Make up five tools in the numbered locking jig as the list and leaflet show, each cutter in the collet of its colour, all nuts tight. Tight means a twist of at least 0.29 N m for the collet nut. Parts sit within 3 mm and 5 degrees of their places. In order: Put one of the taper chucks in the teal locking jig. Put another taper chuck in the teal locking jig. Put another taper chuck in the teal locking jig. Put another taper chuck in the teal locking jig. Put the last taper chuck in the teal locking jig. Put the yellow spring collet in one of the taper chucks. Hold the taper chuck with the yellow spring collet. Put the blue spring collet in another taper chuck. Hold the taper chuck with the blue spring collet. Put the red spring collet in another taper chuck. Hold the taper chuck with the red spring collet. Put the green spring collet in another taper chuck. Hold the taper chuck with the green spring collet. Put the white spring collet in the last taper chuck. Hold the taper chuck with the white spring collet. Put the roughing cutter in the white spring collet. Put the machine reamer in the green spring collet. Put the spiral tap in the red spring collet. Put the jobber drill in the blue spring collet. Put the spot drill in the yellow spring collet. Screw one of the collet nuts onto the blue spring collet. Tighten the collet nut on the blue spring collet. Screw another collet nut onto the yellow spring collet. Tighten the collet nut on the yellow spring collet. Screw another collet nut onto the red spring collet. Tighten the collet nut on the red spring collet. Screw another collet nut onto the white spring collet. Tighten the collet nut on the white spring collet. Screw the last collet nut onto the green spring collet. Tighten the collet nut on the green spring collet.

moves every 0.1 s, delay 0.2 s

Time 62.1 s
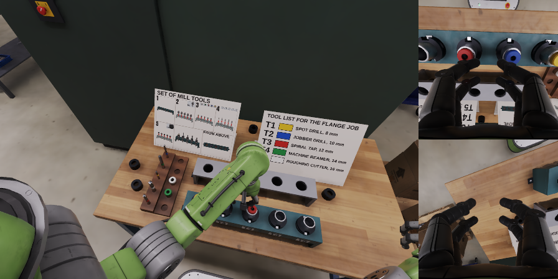C552 R648662279499600500413500549040t519472647i518528647m482528646r482472646e580616246 L524675322500600500402501521028t518522647i518478647m482478646r482522646e469622269

L451513527
L450514524
L448515520
L448516517
L447518513
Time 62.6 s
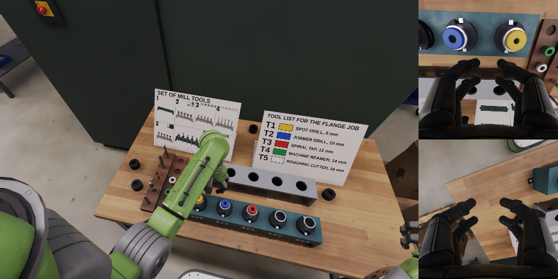C552 R648662279499600500413500549040t519472647i518528647m482528646r482472646e580616246 L499680336501600499402501521028t518522647i518478647m482478646r482522646e462625269

L447520510
L447521506
L447521503501501501500
L448521500
L452520499
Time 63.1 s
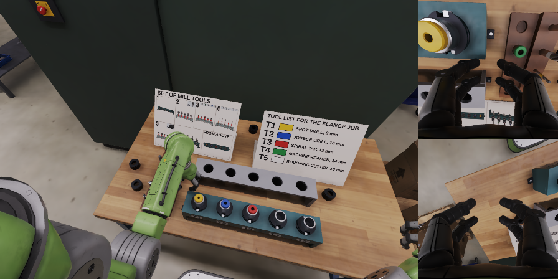C552 R648662279500600500413500549040t519472647i518528647m482528646r482472646e580616246 L473690342501600499402501521028t518522647i518478647m482478646r482522646e456630267

L462517499
L474511499
L486505499
hold
L499500500
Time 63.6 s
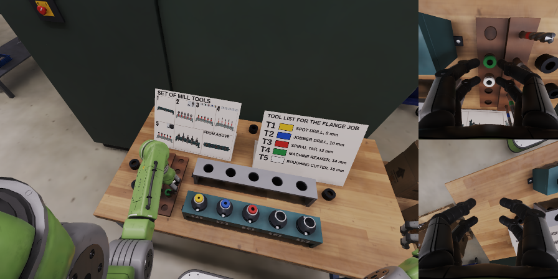C552 R648662279500600500413500549040t519472647i518528647m482528646r482472646e580616246 L454699342500600500402500522028t518522647i518478647m482478646r482522646e452633265

hold
L500501499t500498500i500502500m500502500r500498500
L500506499t500496499i500505499m500504499r500496499
L500512499t500498500i500502500m500502500r500499500
L499519499r500499500
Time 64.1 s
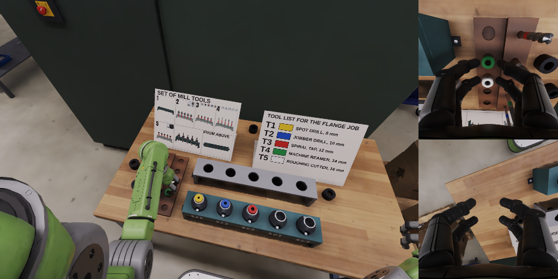C552 R648662279500600500413500549040t519472647i518528647m482528646r482472646e580616246 L454699342500600500402500522026t518521647i518479647m482479646r482521646e452634265

L499523499
L499522498
L500515499t500497500i500502500m500502500r500498500
L500508499t500494500i500505500m500505500r500496500
hold
